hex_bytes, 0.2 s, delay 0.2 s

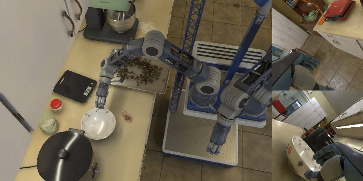R -192 1257 670, -13 81 -57, -16 -58 -79, 29, tips 13 18 104, 18 60 105, 3 60 105, -11 60 103. L 290 1009 371, 0 100 1, 36 -1 93, 63, tips 13 -2 105, 18 -76 106, 3 -77 105, -10 -77 102. Camera 1341, -1 86 52, 100 1 0

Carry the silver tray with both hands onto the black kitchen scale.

78F6B56E487875B9A1A238008008008008008008008008008008008009417788B67EF80A9C04E18008008008007E38018007DA800800800800
